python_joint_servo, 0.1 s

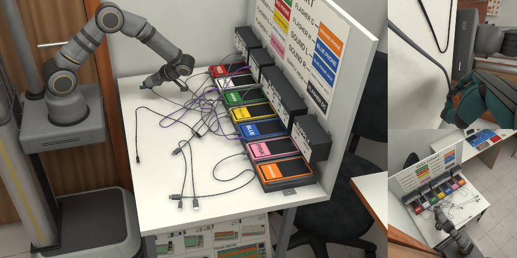R joints -16 43 -18 95 -144 -98 -44, 367 118 840, -14 71 -69, -98 -20 0, 6, tips 15 26 90, 15 51 91, 6 38 53. Torso joints 487. Base. Camera 253 -1234 1760, 16 74 -65, 97 -22 -1
arm.servo_j([-0.275, 0.746, -0.307, 1.663, -2.511, -1.715, -0.768])
arm.gripper.move(0.006)
arm.move_thumb(0.015, 0.026, 0.090)
arm.move_index(0.015, 0.051, 0.091)
arm.move_middle(0.006, 0.038, 0.053)
torso.move(0.487)
base.move(0.000, 0.000, 0.000)

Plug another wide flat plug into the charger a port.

arm.servo_j([-0.321, 0.707, -0.286, 1.722, -2.476, -1.673, -0.729])
arm.gripper.move(0.000)
arm.move_thumb(0.015, 0.032, 0.087)
arm.move_index(0.016, 0.044, 0.088)
